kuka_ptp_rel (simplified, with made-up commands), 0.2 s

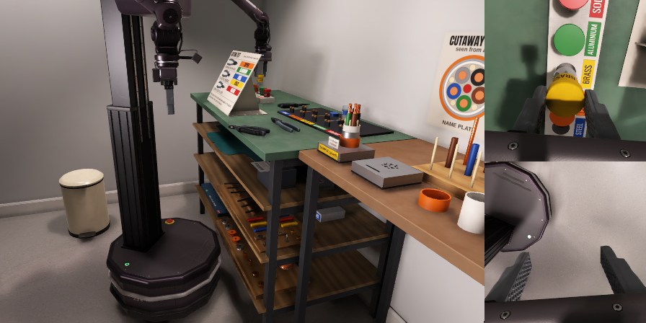R joints 60 83 -105 133 -56 -32 101, 229 -284 982, 0 0 -100, 50 -87 0, 75. L joints 13 92 -55 65 -51 19 16, 261 695 987, 0 0 -100, -81 -59 0, 40. Torso joints 931. Base. Camera 730 -1181 1187, -27 90 -35, 96 29 2

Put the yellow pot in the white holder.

R: PTP_REL {A1 -0.09, A2 0.14, A3 -0.05, A4 0.05, A5 0.19, A6 -0.05, A7 -0.18}
L: PTP_REL {A1 -0.46, A2 -3.46, A3 -0.04, A4 -3.89, A5 0.77, A6 -0.52, A7 -1.85}
L: GRIP(29.7)
